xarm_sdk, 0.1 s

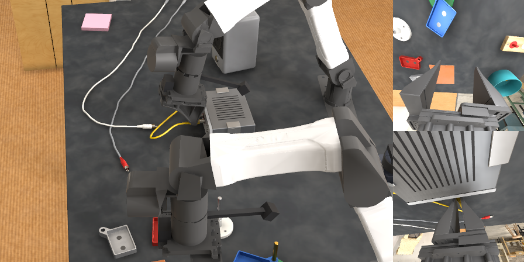R 422 -180 39, 21 2 -98, -15 99 -1, 10. L 399 292 115, 0 0 -100, -2 100 0, 75. Camera 458 974 1023, -3 -75 -66, -100 3 1
right.set_servo_cartesian([421.6, -179.9, 39.3, -179.5, 12.3, -171.5])
right.set_gripper_position(109)
left.set_servo_cartesian([399.0, 291.5, 114.6, -179.9, -0.2, -178.8])
left.set_gripper_position(850)

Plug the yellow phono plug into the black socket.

right.set_servo_cartesian([419.2, -180.3, 39.2, -179.6, 12.3, -171.7])
right.set_gripper_position(0)
left.set_servo_cartesian([399.0, 291.4, 114.6, -179.9, -0.2, -178.8])
